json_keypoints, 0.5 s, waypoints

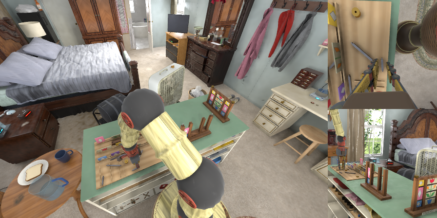R 438 58 74, 0 -1 -100, -98 18 0, 24. Base. Camera 42 141 949, 56 -46 -69, -63 -78 0
{"arm": {"points": [438.3, 59.6, 193.9, 459.9, 54.1, 74.0, 416.7, 62.1, 73.9]}, "base": [0.0, 0.0, 0.000]}

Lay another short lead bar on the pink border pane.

{"arm": {"points": [440.1, 75.9, 180.2, 462.3, 71.3, 60.3, 418.9, 78.9, 60.0]}, "base": [0.2, 0.0, 0.000]}
